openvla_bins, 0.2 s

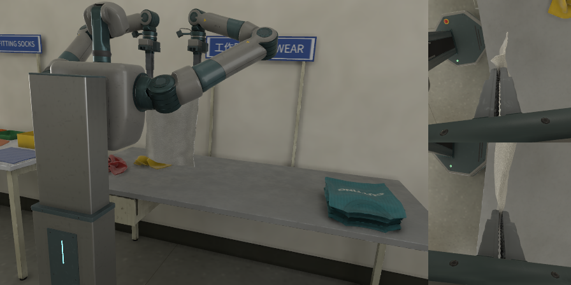R -79 -287 1326, -5 98 22, 28 -20 94, 4. L -305 -312 1390, -4 97 22, 28 -20 94, 4. Base. Camera 1375, 5 -97 -22

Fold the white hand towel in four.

128 128 128 128 128 128 6 128 128 128 128 128 128 4 128 128 128
